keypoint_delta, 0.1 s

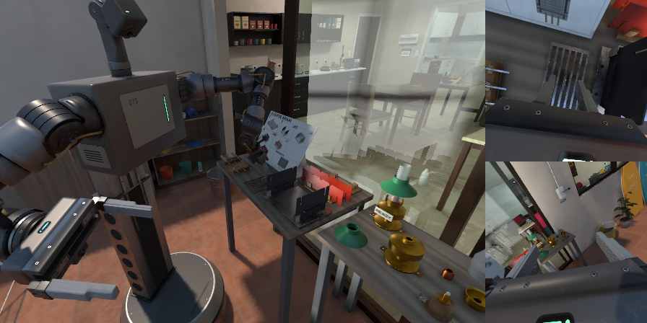R -172 243 228, 99 17 -2, -6 21 -98, 110. L 89 546 991, 38 90 20, 46 1 -89, 40. Base. Camera 634, -2 45 89, 100 4 0

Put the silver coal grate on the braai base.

R501500500 L501531501499499499500499499 B500500500
